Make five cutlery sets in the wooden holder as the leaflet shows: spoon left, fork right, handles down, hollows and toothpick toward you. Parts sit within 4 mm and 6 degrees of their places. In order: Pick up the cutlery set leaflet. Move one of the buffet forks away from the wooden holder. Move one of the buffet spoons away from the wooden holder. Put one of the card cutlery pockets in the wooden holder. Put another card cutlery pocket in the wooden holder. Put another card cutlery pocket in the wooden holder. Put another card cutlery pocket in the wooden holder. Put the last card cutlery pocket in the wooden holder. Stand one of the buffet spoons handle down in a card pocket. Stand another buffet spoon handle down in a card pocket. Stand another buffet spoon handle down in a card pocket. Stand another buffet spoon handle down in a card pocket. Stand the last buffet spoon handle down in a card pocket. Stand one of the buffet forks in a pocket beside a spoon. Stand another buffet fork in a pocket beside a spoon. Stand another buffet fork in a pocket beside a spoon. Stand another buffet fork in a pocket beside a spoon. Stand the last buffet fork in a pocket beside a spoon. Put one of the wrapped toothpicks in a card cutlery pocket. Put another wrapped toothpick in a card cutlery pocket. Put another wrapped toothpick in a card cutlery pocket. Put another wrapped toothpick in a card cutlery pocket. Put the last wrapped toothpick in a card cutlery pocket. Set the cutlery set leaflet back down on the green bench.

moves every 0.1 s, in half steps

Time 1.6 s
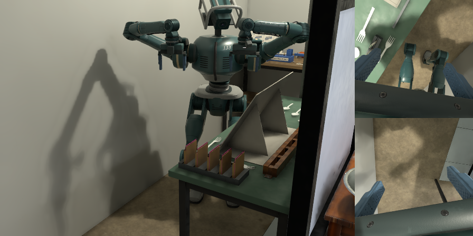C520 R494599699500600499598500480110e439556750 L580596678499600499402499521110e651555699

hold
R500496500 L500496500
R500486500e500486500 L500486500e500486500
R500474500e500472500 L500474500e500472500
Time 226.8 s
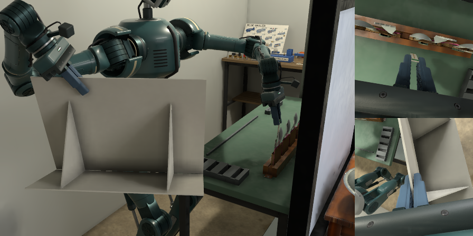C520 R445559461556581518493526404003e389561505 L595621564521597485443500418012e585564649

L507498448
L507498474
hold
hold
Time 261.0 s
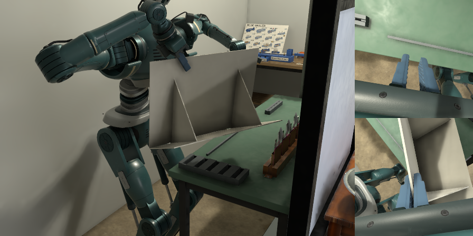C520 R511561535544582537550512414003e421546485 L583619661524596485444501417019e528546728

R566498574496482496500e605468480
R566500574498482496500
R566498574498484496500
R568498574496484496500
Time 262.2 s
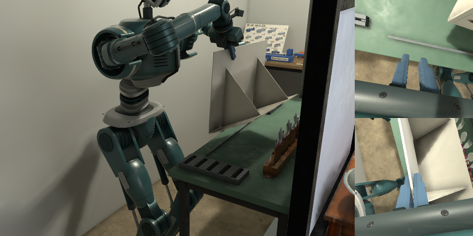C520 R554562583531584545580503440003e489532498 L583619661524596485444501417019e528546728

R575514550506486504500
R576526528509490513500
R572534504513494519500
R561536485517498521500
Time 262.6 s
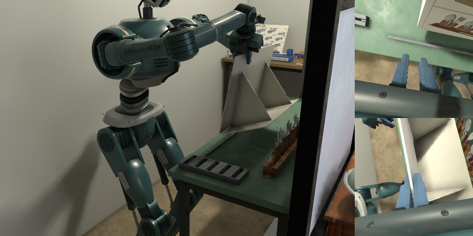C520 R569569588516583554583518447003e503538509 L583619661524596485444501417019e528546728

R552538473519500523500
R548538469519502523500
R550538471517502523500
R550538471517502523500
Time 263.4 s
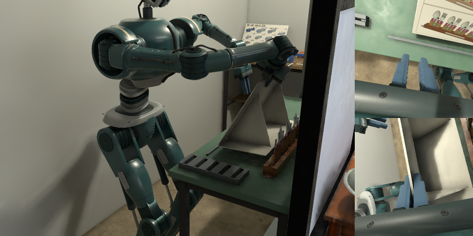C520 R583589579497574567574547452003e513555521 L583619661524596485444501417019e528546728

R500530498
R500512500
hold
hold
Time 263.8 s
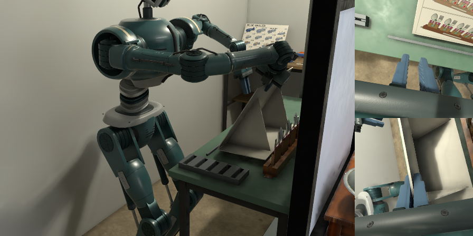C520 R583592579496574567573548452003e513557521 L583619661524596485444501417019e528546728

R500498500504500500500
R500500500
R500506500
R500508500504502502500
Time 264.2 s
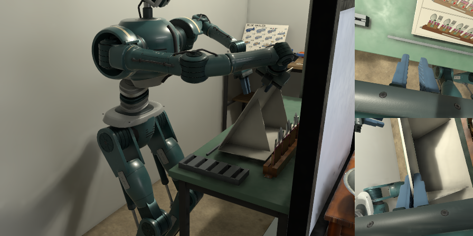C520 R583593579496573568573549452003e513557521 L583619661524596485444501417019e528546728

R500508500
R500508500
R500508500502500500500
R500508502504500502500
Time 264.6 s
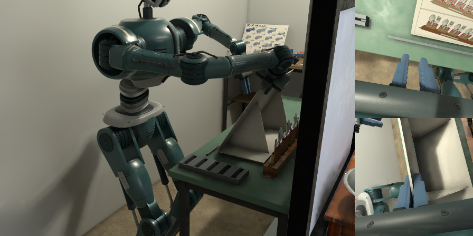C520 R584595579496572569572550452003e513559521 L583619661524596485444501417019e528546728

R500508502
R500508500504502500500
R500508500
R500506500
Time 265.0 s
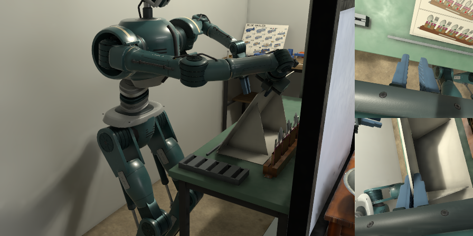C520 R584597579496571570572551452003e513561521 L583619661524596485444501417019e528546728

R500504500
R500498500
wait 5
R500500500
hold
R500502500
R500504500
hold
hold
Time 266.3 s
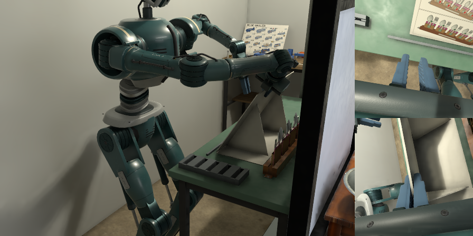C520 R584597579496572570572551452003e513561521 L583619661524596485444501417019e528546728

R500500500
hold
hold
hold
R500498500
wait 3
R500500500500500500523
hold
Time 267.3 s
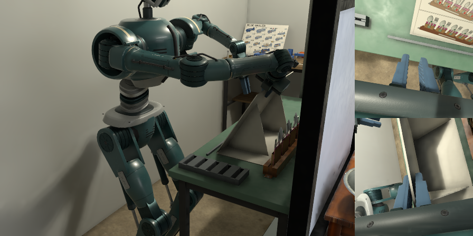C520 R584597579496572569572550452012e513561521 L583619661524596485444501417019e528546728

hold
hold
hold
hold
R500498496 L500500500500500500537
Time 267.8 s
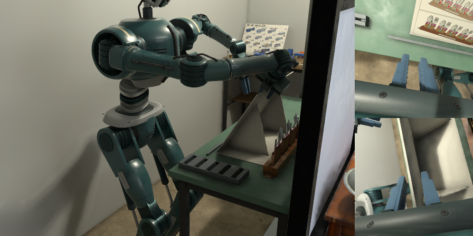C520 R584597579496572570572551452026e513561521 L583619661524596485444501417019e528546728

R501488486
R503476474
R504466464
R500456460500500500529
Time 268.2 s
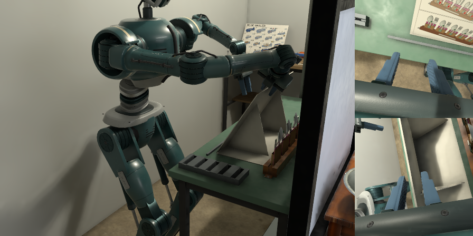C520 R584592573496572570572551452026e513558520 L583619661524596485444501417053e528546728

R494444464
R486434469
R479430479
R477432485
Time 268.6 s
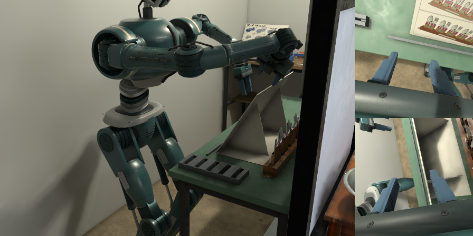C520 R581577567496572570572551452055e510552516 L583619661524596485444501417056e528546728

R480444491
R486462495
R494482498
R498494500
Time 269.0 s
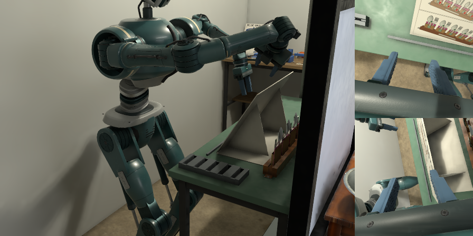C520 R578570566496572570572551452055e508548513 L583619661524596485444501417056e528546728

hold
hold
hold
hold
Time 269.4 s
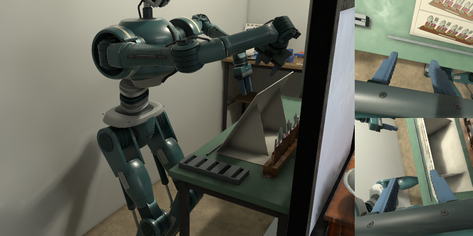C520 R578570566496571570572551452055e508548513 L583619661524596485444501417056e528546728

hold
hold
hold
hold
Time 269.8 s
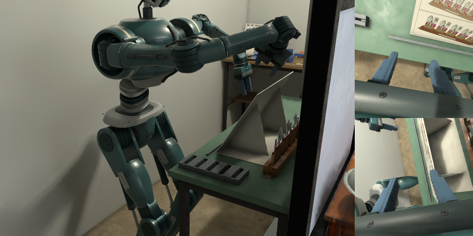C520 R578570566496571570572551452055e508548513 L583619661524596485444501417056e528546728

done
